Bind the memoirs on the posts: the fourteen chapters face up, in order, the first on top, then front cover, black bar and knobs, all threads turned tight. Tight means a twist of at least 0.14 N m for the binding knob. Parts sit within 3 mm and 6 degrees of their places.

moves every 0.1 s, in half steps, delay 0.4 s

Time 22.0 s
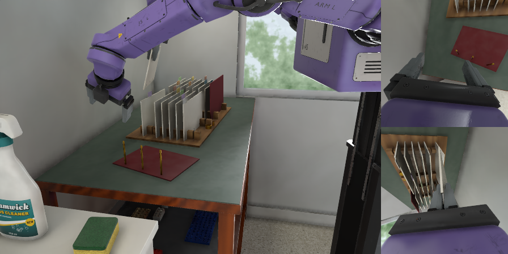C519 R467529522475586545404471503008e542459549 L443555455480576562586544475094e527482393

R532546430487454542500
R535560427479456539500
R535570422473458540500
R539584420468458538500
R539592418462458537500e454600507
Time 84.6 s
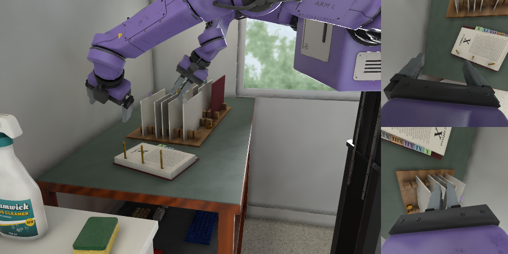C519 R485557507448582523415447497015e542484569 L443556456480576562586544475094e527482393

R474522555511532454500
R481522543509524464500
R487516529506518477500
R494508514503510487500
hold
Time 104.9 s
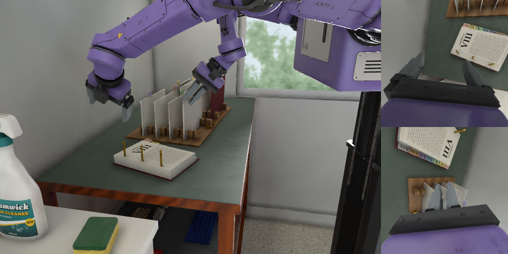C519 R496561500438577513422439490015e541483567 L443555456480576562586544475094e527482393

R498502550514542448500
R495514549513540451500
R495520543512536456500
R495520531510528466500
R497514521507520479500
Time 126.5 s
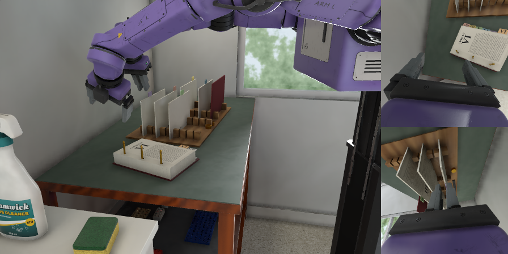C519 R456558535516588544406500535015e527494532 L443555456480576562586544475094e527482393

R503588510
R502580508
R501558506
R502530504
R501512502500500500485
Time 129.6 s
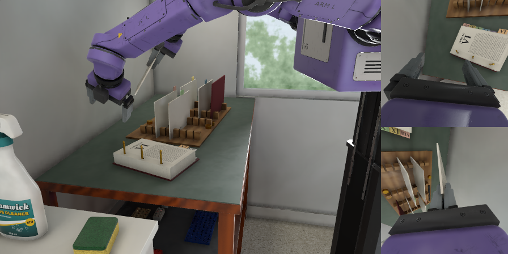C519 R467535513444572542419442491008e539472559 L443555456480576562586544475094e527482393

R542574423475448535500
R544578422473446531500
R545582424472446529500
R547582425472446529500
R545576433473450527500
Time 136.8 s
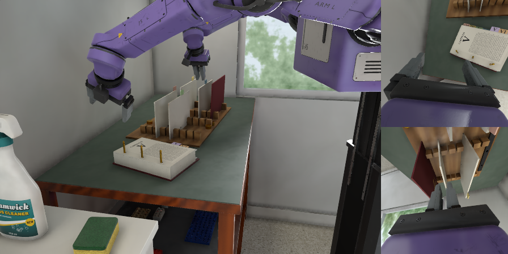C519 R511559584515588544406499534015e575482593 L443555456480576562586544475094e527482393

R503558505500500500500
R501530502
R500512500501500502485
R500502500500500500500
hold
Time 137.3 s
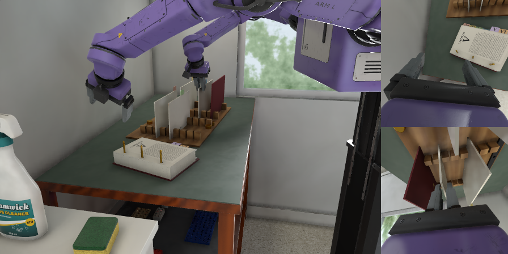C519 R512573585517588544406500535015e571485592 L443555456479576562586544475094e527482393

hold
R500496500
R499480498
R501456497
R499416494e530482510
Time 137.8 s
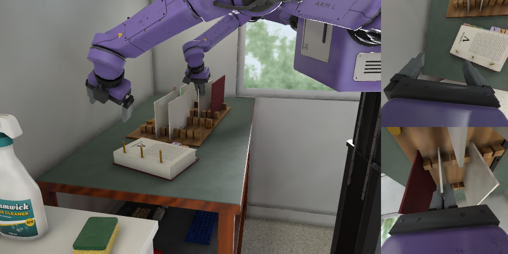C519 R512577586517588544406500535008e569486591 L443555456480576562586544475094e527482393

R498382492
R497360490
R497354490
R496354488500500500500
R493360481501498502500
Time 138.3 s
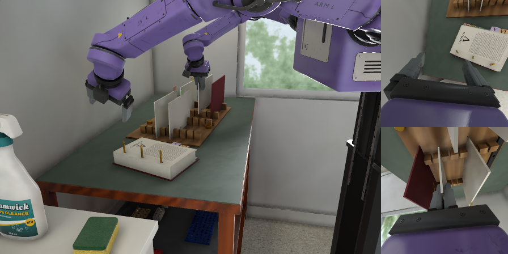C519 R512567585516588544406500535008e572485592 L443555456480576562586544475094e527482393

R485386461503490510500
R472416436507480519500
R458458402509470531500
R447488377509462540500
R440508358510456547500
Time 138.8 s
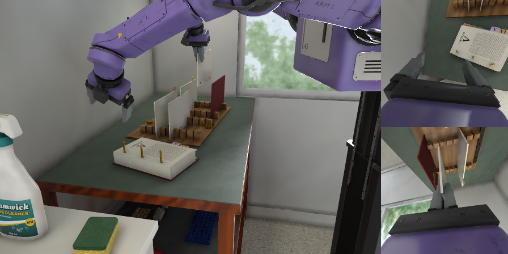C519 R511537582515589544406499534008e578476592 L443555456480576562586544475094e527482393

R437514351509454549500e442496473
R438518348507454550500e434494466
R442520348504452549500
R448526351500452549500
R457534356495452547500
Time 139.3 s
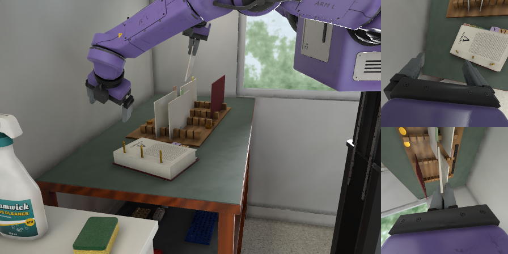C519 R501530559480584550404472509008e574470589 L443555456480576562586544475094e527482393

R466546360487452546500
R476556367481452543500
R486566373476452541500e446556478
R496574379472452538500
R503582385467450537500
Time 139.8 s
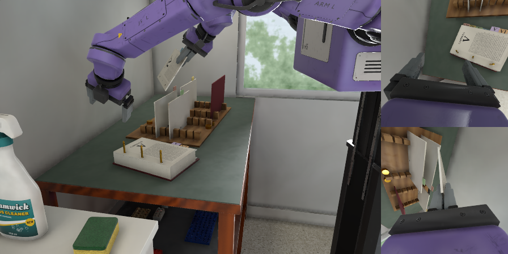C519 R490534530440570539421443480008e559468579 L443555456480576562586544475094e527482393

R508586386466450535500
R511586387463450534500
R514584390465450533500
R514578399468454529500
R515568414473460527500e480594470
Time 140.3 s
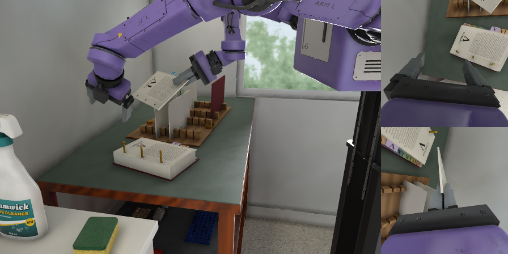C519 R486550500412548497456416469008e546480573 L443555456479576562586544475094e527482393

R513550436479470520500
R511534459485478514500
R507518479
hold
hold
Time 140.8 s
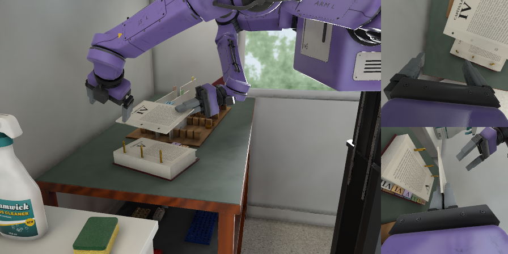C519 R489567478412522458485403481008e539500566 L443556456479576562586544475094e527482393

hold
hold
hold
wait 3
R495514494499500503500
R492528488
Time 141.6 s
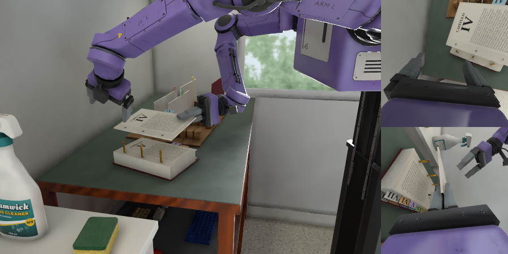C519 R490570474414516451490402485008e538507564 L443555456480576562586544475094e527482393

R490542485497500504500
R491546487
R496544491499500503500
R498540496
R502542499
R501546502
R500544500
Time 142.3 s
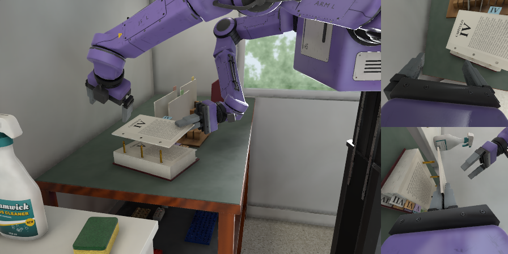C519 R488576472414514451492401486008e537511560 L443555456480576562586544475094e527482393

R500538500
R500522500
hold
hold
hold
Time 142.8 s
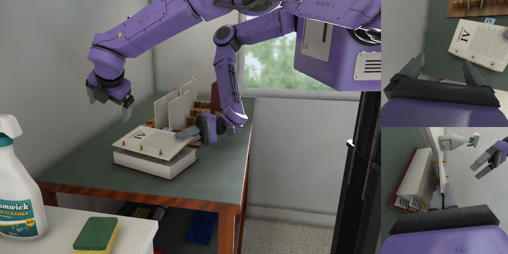C519 R488586471414513451493401486008e536518556 L443555456479576562586544475094e527482393

R500498500500500500510
R500500500500500500507
R503500501
R515498508
R531494518
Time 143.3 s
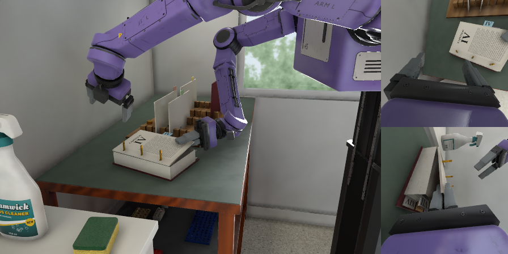C519 R488589471414513451492401486008e536519555 L443555456480576562586544475094e527482393

R547484532501502497500e518492540
R553474543503508492500
R540458549507516483500
R518444549513526471500
R494428550517534462500
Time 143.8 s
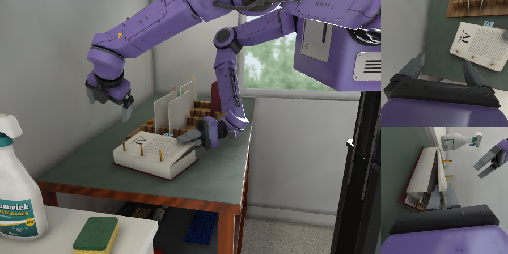C519 R490589472414514451492401486015e537519556 L443556455480576562586544475094e527482393

R479420548518540455500
R474420551519542453500
R476426555520542450500
R479434557519542448500
R481440561518542446500
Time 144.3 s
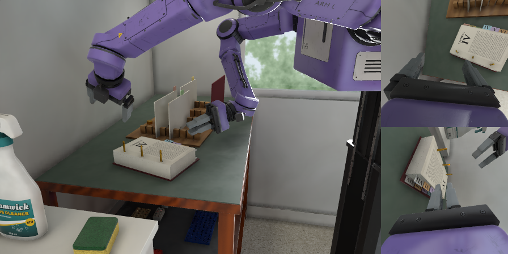C519 R497579483411529464475405482015e540509567 L443555456480576562586544475094e527482393

R482446563518542446500e509438500
R483452564518542446500e506448495
R486456565518542446500e501456488
R485458563517542445500
R485466563515542445500
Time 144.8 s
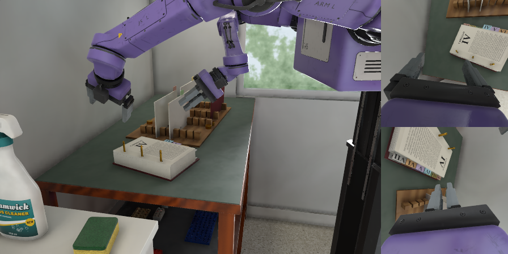C519 R491564495423564498438424484015e542490570 L443555456480576562586544475094e527482393

R484478562515542445500
R481496561516542447500
R480510559514542448500
R478522555513540451500
R479526548512538456500
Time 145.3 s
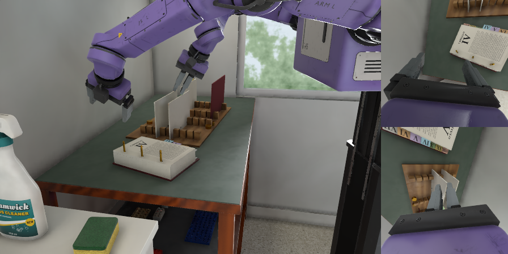C519 R488554509458587527410456500015e542480568 L443555456479576562586544475094e527482393

R485524537509528469500
R489516523505520479500
R496508513504510489500
hold
hold
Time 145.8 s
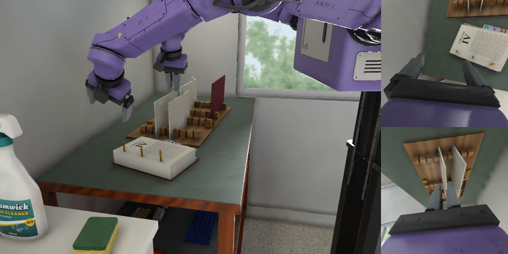C519 R484556522504590542404492527015e536479557 L443555456479576562586544475094e527482393

hold
R501520502
R502544504
R504572507
R503586510
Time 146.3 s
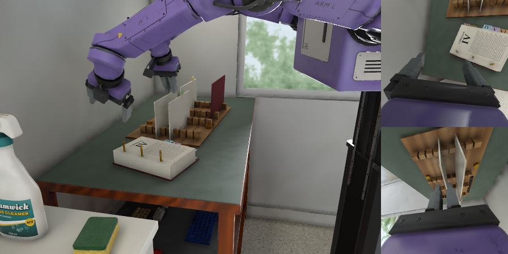C519 R482559525517588544406500535015e533481552 L443555456480576562586544475094e527482393

R503580510
R503560505
R501530502
R502512499499500503485
hold
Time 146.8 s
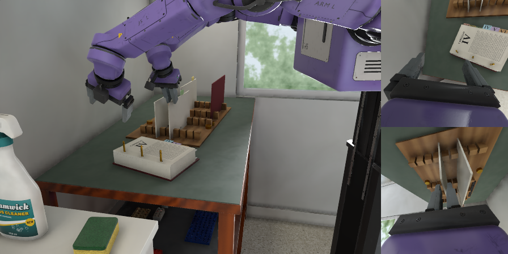C519 R483571527517588544406500535015e532487552 L443555456480576562586544475094e527482393

hold
hold
R500496500
R500480500
R499456498
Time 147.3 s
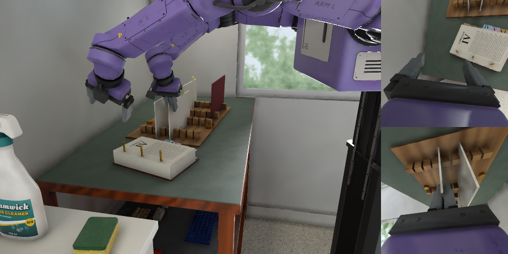C519 R483577527516588544406499535008e531491552 L443555455480576562586544475094e527482393

R498416496
R499384494
R498360492e515430504
R497354490e519426497
R497354490
R498362487501496502500
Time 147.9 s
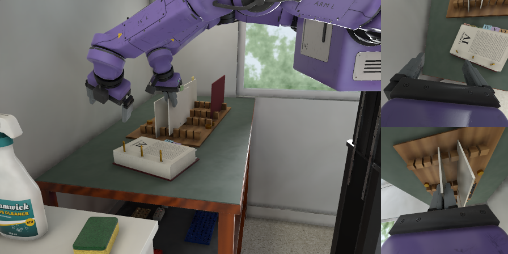C519 R483570527516589544406499535008e532488553 L443556456480576562586544475094e527482393

R500386482503490510500
R500416473505482520500
R500454464507472532500
R498482456507464541500
R497502450508458547500
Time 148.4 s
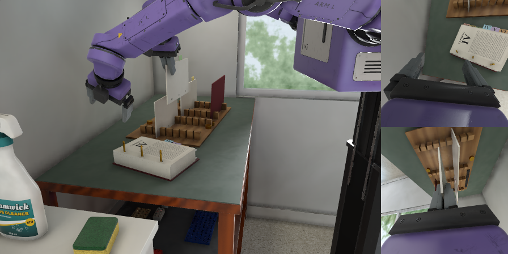C519 R482539525515589544406499535008e537471553 L443555456480576562586544475094e527482393

R497506445507458550500
R500508442507456550500
R502510441505456551500
R504516440503456550500
R504526440497456548500e496520513
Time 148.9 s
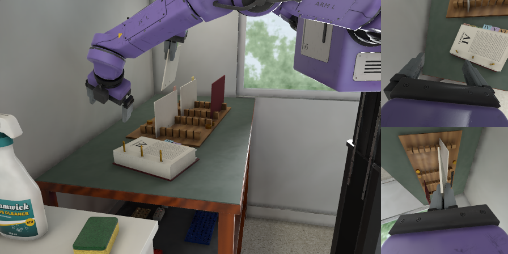C519 R482529517484586548404475513008e541464555 L443555456480576562586544475094e527482393

R505538439493456544500
R507550438487454542500
R509562437480454541500
R513572436475452539500
R517584436471452537500
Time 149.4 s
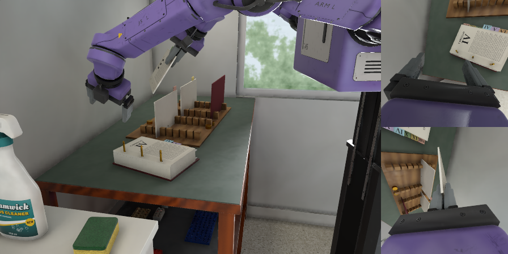C519 R482532504438569537422440482008e542464558 L443555455480576562586544475094e527482393

R519590435470450533500
R520596437467450532500e482602509
R521594438467450532500e487610509
R522588445470454530500
R521576452475460526500
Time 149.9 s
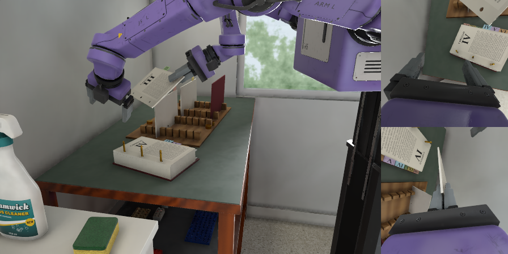C519 R484545490412548501453416471008e539475561 L443555456480576562586544475094e527482393

R516556465481470521500
R511538477488480513500
R504520491495490507500
hold
hold
